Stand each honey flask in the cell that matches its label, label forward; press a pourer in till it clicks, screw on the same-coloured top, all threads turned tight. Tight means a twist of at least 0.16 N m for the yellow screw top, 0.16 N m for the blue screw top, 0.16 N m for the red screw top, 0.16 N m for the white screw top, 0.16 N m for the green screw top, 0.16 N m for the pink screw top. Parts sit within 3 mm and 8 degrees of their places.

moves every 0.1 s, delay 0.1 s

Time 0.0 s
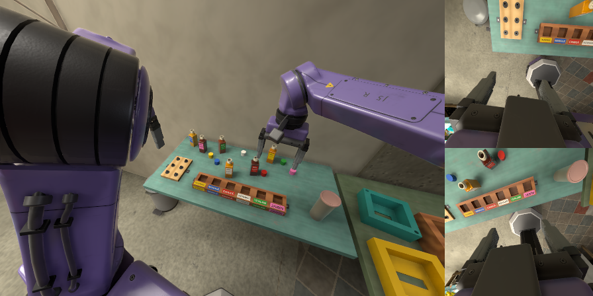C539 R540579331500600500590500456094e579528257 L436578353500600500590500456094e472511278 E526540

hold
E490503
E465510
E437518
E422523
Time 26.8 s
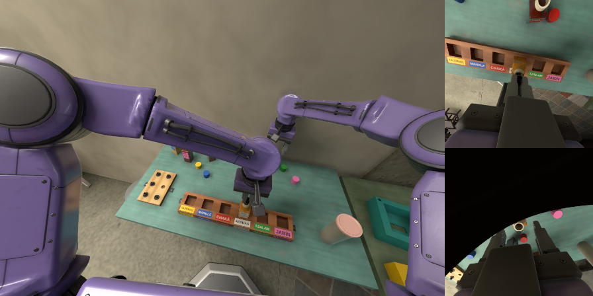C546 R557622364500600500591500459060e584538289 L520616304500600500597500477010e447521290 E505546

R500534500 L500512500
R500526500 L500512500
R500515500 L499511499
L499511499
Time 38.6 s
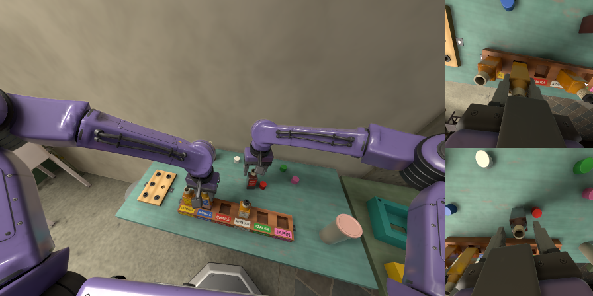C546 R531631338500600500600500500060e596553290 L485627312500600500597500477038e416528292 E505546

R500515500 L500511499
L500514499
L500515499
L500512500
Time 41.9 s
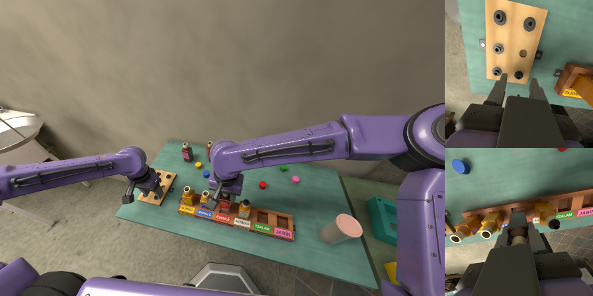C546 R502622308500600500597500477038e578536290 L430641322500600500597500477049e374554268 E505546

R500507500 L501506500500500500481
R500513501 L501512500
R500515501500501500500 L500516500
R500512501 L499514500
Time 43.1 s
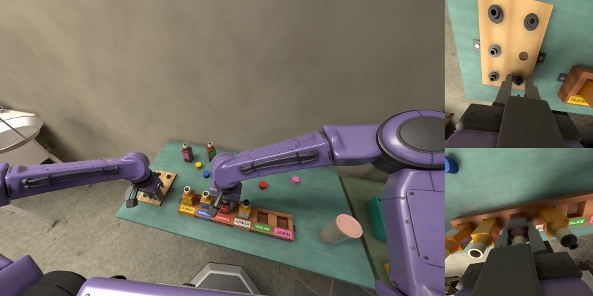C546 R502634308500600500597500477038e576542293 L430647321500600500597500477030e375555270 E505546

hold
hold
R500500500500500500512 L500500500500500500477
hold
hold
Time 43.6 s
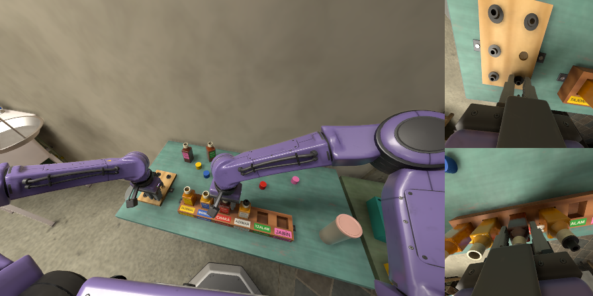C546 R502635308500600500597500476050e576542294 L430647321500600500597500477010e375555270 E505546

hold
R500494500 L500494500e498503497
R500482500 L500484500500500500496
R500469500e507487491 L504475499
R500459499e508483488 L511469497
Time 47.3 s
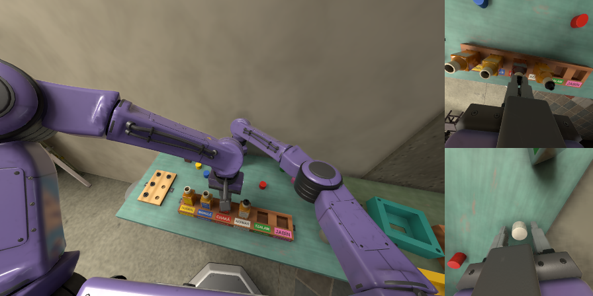C545 R519651375500600500472500596050e561584303 L502620309501600501597500477010e432523292 E505546

L499518500e504508507
L500509500e500506504
L500500500e497502501
L500498500
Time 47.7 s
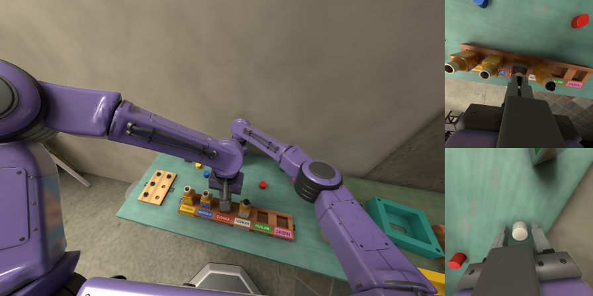C546 R519651374500600500472500596050e561584302 L502621309500600500597500477010e432523292 E505546

hold
hold
hold
hold
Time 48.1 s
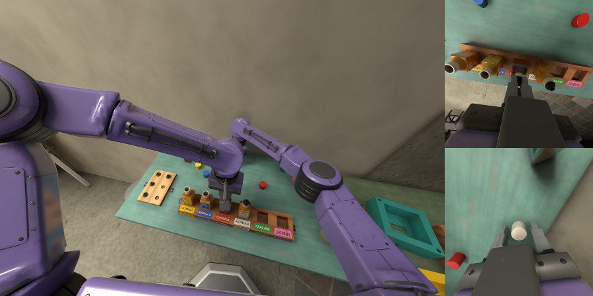C546 R519651374500600500472500596050e561584302 L502620309500600500597500477010e431523292 E505546

L500499500
hold
hold
L500499500
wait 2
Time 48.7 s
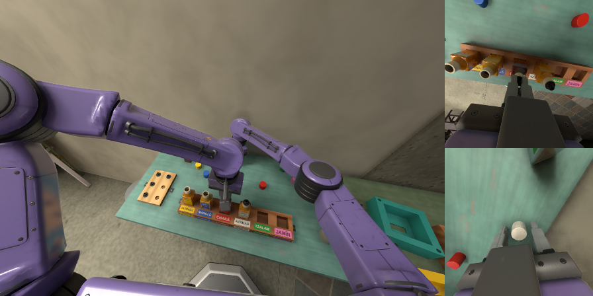C546 R519651374500600500472500596050e561584302 L502620308500600500597500477010e431523292 E505546

L500499500500500500520
hold
hold
hold
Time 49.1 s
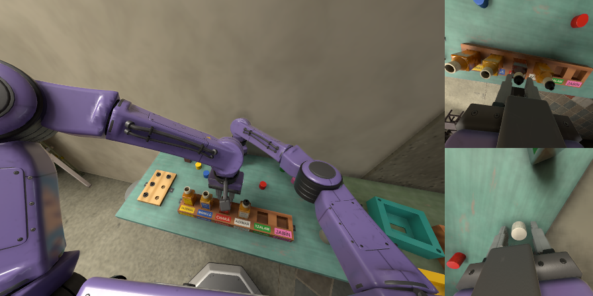C546 R519651374500600500472500596050e561584302 L502620309500600500597500477030e431523292 E505546

L500495500
L500486500
L495482503
L485486508
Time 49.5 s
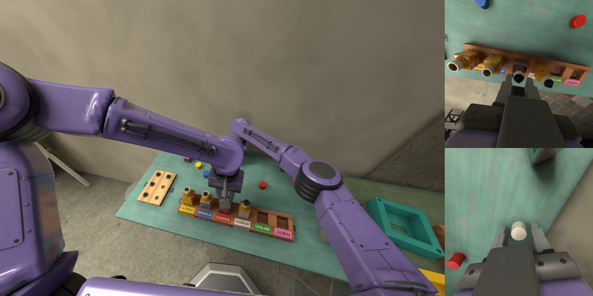C546 R519651374500600500472500596050e560584302 L502617309500600500597500477030e430522291 E505546

L470496518e473505498
L454505528e461512500
L442511536e454517499
L435515539e453521497
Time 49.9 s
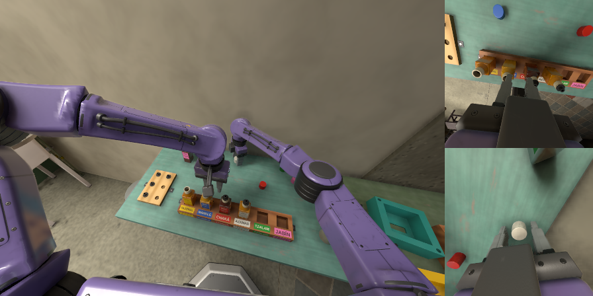C546 R519651374500600500472500596050e561584302 L487616318501600500597499477030e416525289 E505546

L434517539500500501500e455523496
L434519539e459525495
L435522538e463526495
L435527537e467528496
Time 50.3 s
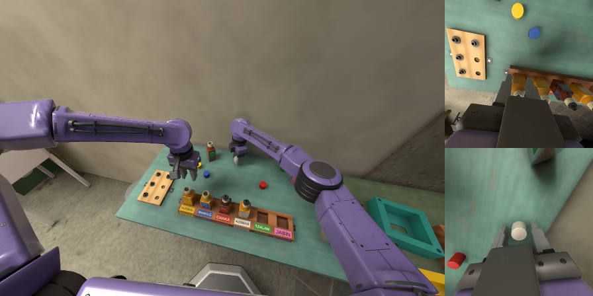C546 R519651374500600500472500596050e561584302 L465622331501600500597499477030e403532288 E505546

L437531535e472528497
L440534533e478528499
L452533527e486524502
L469530517e493518504
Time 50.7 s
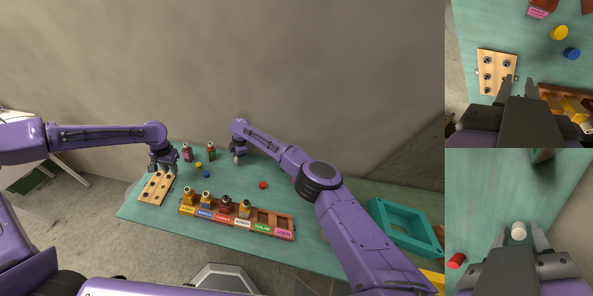C546 R519651374500600500472500596050e561584302 L440635345501600499597499477030e391545287 E505546

L485522509e498511505
L495512503
hold
hold
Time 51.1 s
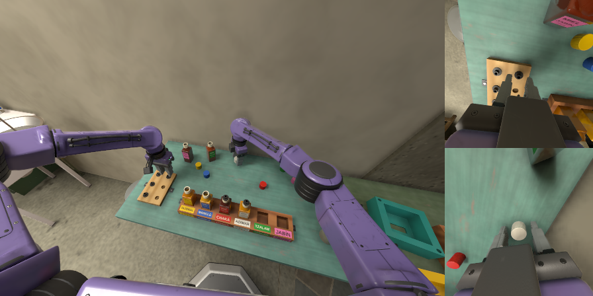C546 R519651374500600500472500596050e561584302 L436641347500600500597500477030e390548288 E505546

hold
hold
L500506500
L500512500
L500516499
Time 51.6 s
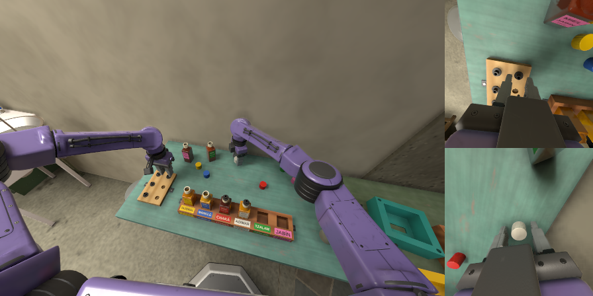C546 R519651374500600500472500596050e561584302 L436642347500600500597500477030e390548289 E505546

L500514499
L501509499
L500504500
hold
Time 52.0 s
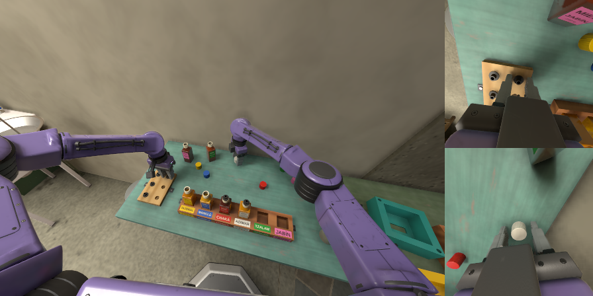C546 R519651374500600500472500596050e561584302 L436647347500600500597500477030e391550290 E505546

hold
hold
L500499500500500500477
hold
hold
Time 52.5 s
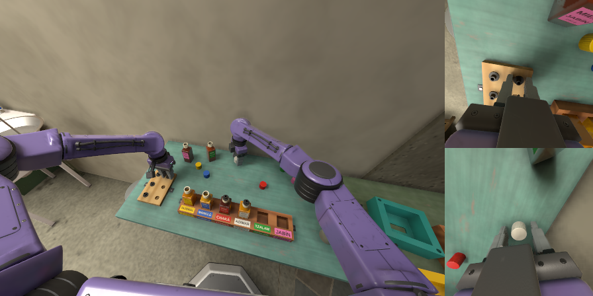C546 R519651374500600500472500596050e561584302 L436647347500600500597500477012e391550290 E505546

hold
L500493500
L501480500500500500496
L507465494e495487488
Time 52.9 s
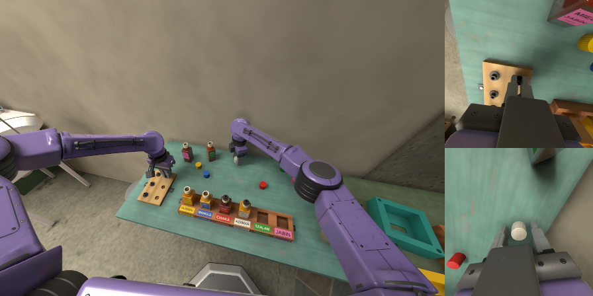C546 R519651374500600500472500596050e561584302 L436644347500600500597500477010e391548289 E505546

L517453483e496481484
L529449470e499475482
L540451460e505471484
L547456454e510470486
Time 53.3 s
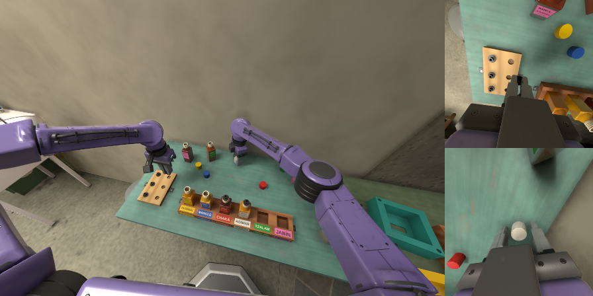C546 R519651374500600500472500596050e561584302 L444628340500600501597500477010e390543284 E505546

R500500500 L549460452e515470488
L546466454e517472490
L540475459e518476493
L530489470e515484498
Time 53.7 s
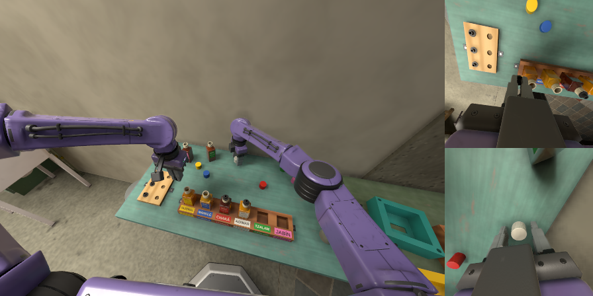C546 R519651374500600500472500596050e560584302 L462613321499600501597501477010e396529279 E505546

L518504482e510494503
L508510493
L502508498
hold
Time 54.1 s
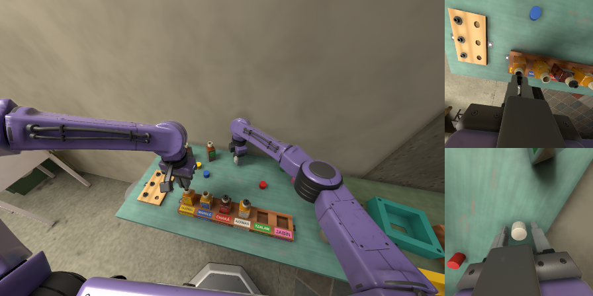C546 R519651374500600500472500596050e560584302 L467614317500600500597500477010e399527280 E505546

hold
hold
hold
hold
hold
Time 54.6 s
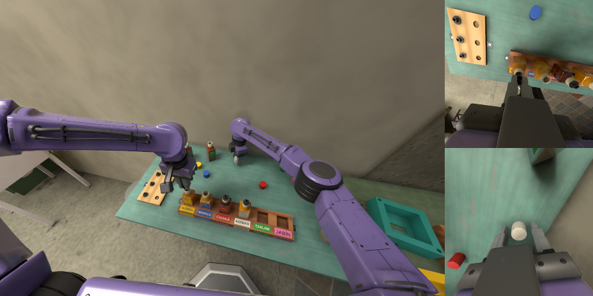C546 R519651374500600500472500596050e561584302 L467615317500600500597500477010e399527280 E505546

L500501500
hold
hold
hold
L500503500
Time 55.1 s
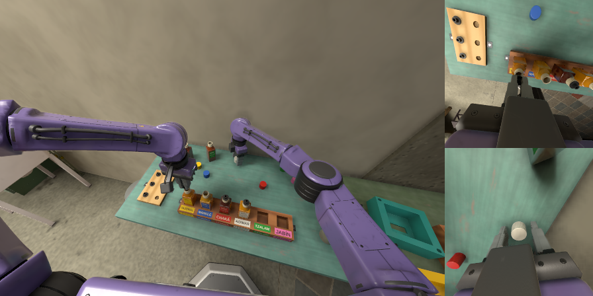C546 R519651374500600500472500596050e561584302 L467615317500600500597500477010e399527280 E505546

L500506500
L500509500
L500510500
L500511500
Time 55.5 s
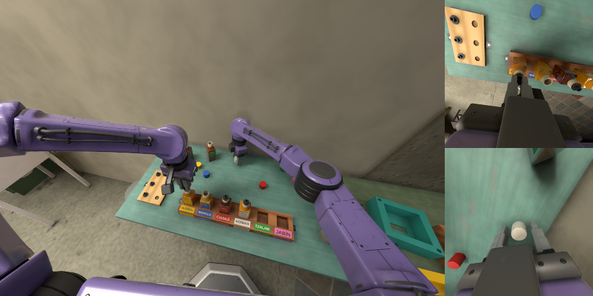C546 R519651374500600500472500596050e561584302 L467617317500600500597500477010e399528281 E505546

L500513500
L500516500
L500520500
L500521500
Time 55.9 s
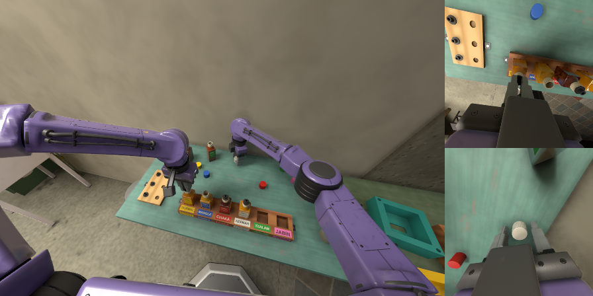C545 R519651375500600501472499596050e560584303 L467620318500600501597500477010e400529283 E505546

L499518500e500508508
L499509500e498506504
L500500500
L500498499
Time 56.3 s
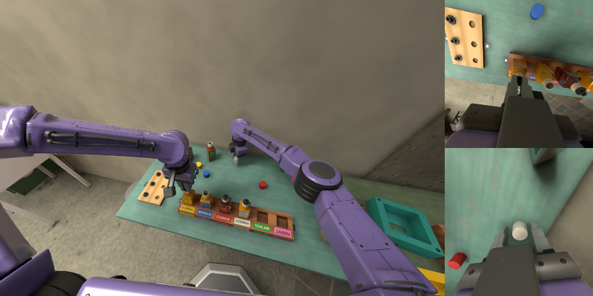C546 R519651374500600500472500596050e560584303 L467621317500600501597500477010e400529284 E505546

hold
L500498499
hold
hold
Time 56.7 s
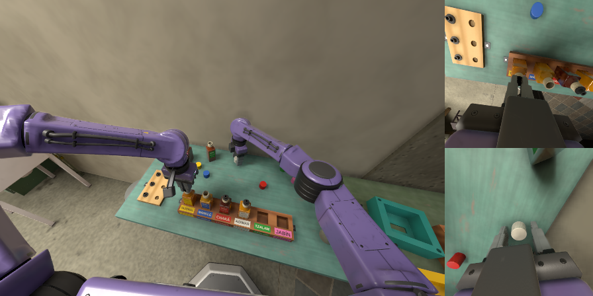C546 R519651374500600500472500596050e560584302 L467620317500600500597500477010e400529283 E505546

hold
R500500500500499500472 L500499500500500500540
L500499499500500500540
R500500499500500500500 L500499500500500500540
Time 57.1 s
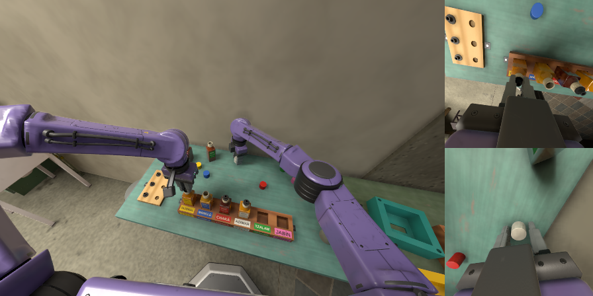C546 R519651374500600500471500596028e560584302 L467620317500600500597500477031e400529283 E505546

L500500500500500500514
R500500500
hold
R500499500500499500490 L500500502
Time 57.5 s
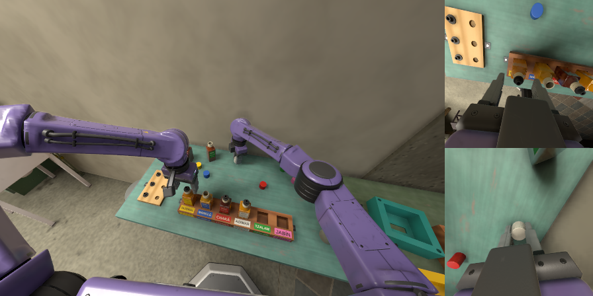C546 R519651374500600500472500596028e561584302 L467620317500600500597500477060e400529282 E505546

R500492499500498500500 L501498512500501500500
R499485495500493500500e511495500 L501495525
R498478483500479500500e526494500 L497493544500502500500
R496476470500462500500e537494498 L491493560500503500500
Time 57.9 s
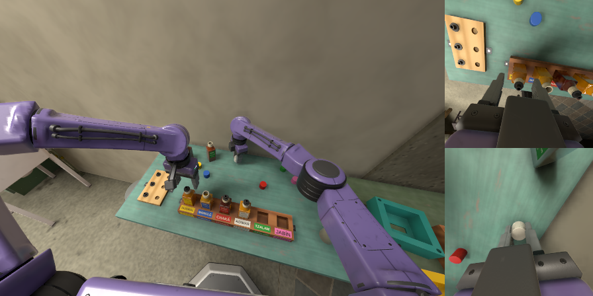C546 R518646372500600500461500592028e565582302 L467618325500600500597500475060e402530285 E505546

R495475461499448500500e538495496 L485493569500504500500
R494477457499439500500e535496494 L483493573501504500500
R494480457499435499500e528500494 L482494574501504500500
R494481458499434499500e523501494 L482495573501503500500
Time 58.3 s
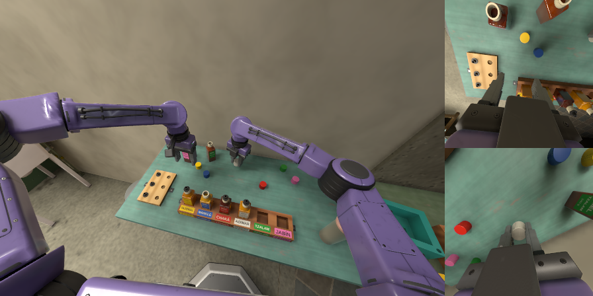C546 R516637357500600501409499542028e579581300 L461616352500600499596500470060e406536294 E505546

R495483460499434499500e519504494 L483498568
R495483462499434500500e516507494 L485502559
R496482462499434500500e515506494 L490508541
R497481462499434500500e512506495 L494512523
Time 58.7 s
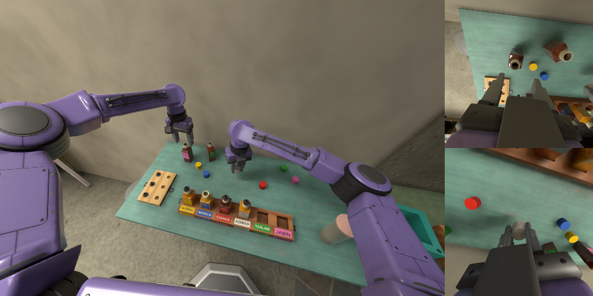C546 R514632344500600501405500469028e584582298 L456616373500600499595499469060e413543301 E505546

R498480462499434499500e511505495 L498510509
R498480461499435499500e510507495
R500478460499435499500e508504496
R502476458499435500500e511502495
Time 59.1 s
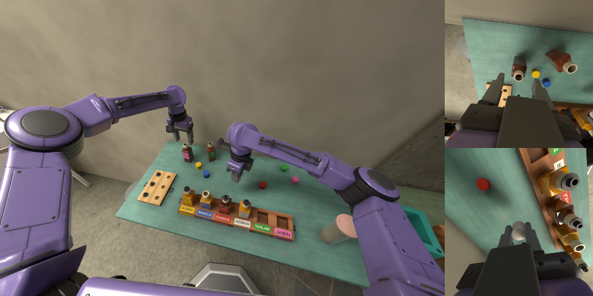C546 R514624330500600501461501408028e589584297 L455619377500600500595500469060e416546304 E505546

R507470455499436500500e514497494
R511467452499442500500e514490494
R512468454499462499500e516483494
R511474461499482499500
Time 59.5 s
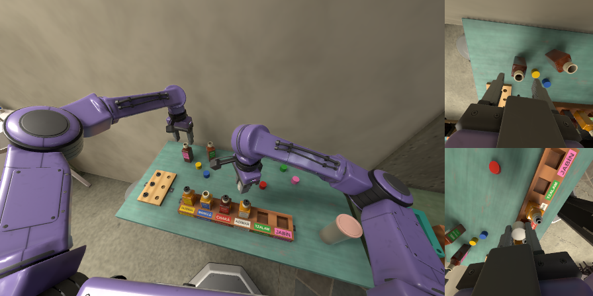C546 R516613313499600501537501407028e594584294 L455619377500600500595500469060e416546304 E505546

R508487474
R505502486
R502515494
R501521499
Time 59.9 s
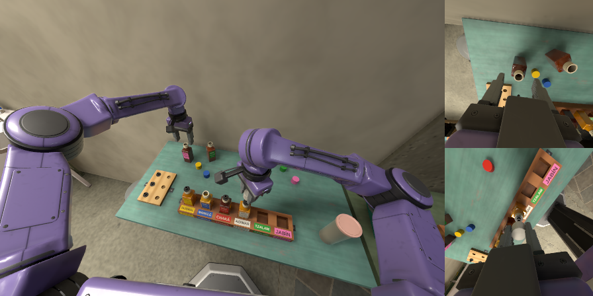C546 R519610304500600500545500411028e598579292 L455619377500600500595500469060e416546304 E505546

R500516500
R500508500 L500500500
hold
hold
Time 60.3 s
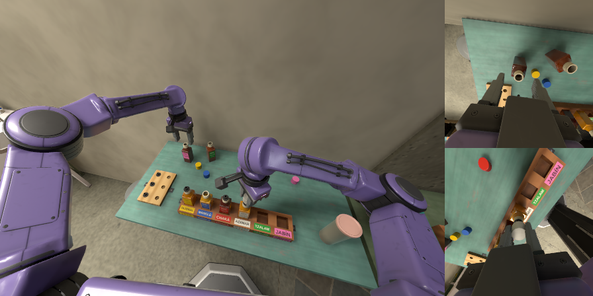C546 R519615304500600500545500411028e599584292 L455619377500600500595500469060e416546304 E505546

hold
R500503500 L500509499
R499507501 L500520499
R499511501 L500532499
R499513501 L500537500
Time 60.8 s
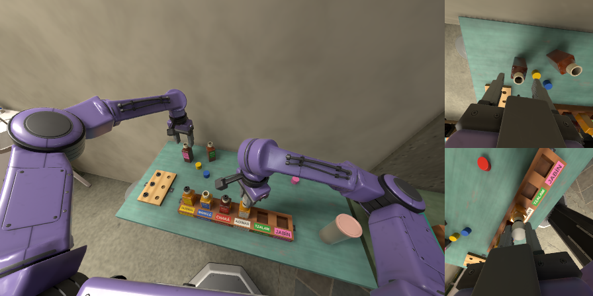C546 R519616304500600500545500410028e599585292 L455624377500600500595500469060e416548305 E505546

R500514500 L500534500e499516505
R501513499500504500500 L500526499
R500509500500525500500e503503498 L500514499
R500505500500548500500e504490500 L500506500
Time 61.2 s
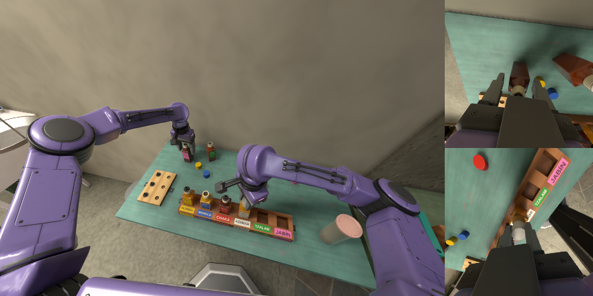C546 R519621304500600500535500406028e599588290 L455636376500600500595500469060e416553307 E505546

R500504500500563500500e506482500
R500504500500567500500e506476500
R500504500500568500500e504475500
R500504500500568500500e505476499 L500500500
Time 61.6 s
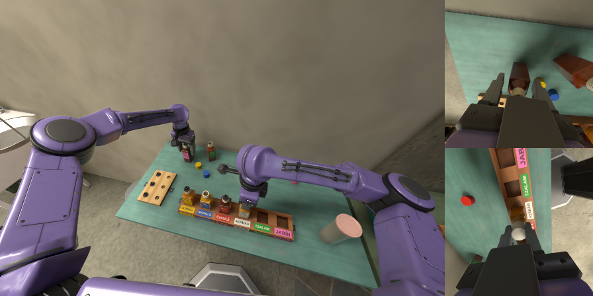C546 R519621304500600500464500407028e600582291 L455636376500600500595500469060e416554307 E505546

R500504500500568500500e503478500
R500504500500568500500e503476498
R500504500500569500500e502477498
R500504499500569500500e500478498
